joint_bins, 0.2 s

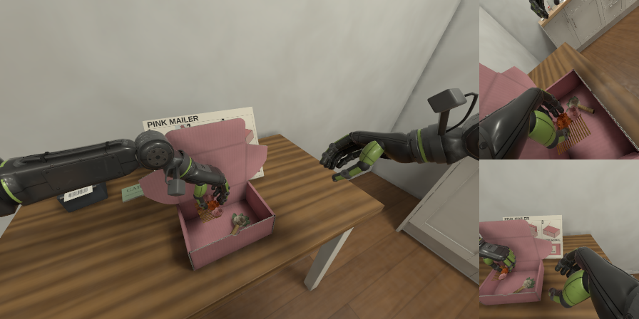R joints 100 103 -71 129 108 -58 50, 361 -303 1085, 14 62 -77, 99 -15 6, 34, tips 15 22 125, 21 71 126, 4 72 125, -12 72 122, -27 74 109. L joints 100 26 -96 98 102 -51 -7, 452 -35 947, 0 1 -100, -23 97 1, 30, tips 15 -23 124, 21 -68 126, 4 -67 126, -13 -62 121, -28 -63 109. Torso joints 347. Base. Camera 106 -23 1332, 79 -20 -58, -25 -97 0

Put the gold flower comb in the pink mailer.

128 128 128 128 128 129 128 91 128 128 128 128 128 128 128 128 128 128 128 128 128 128 128 127 128 126 129 127 130 128 39 128 128 128 128 128 128 128 128 128 128 128 128 128 128 128 129 128 128 128
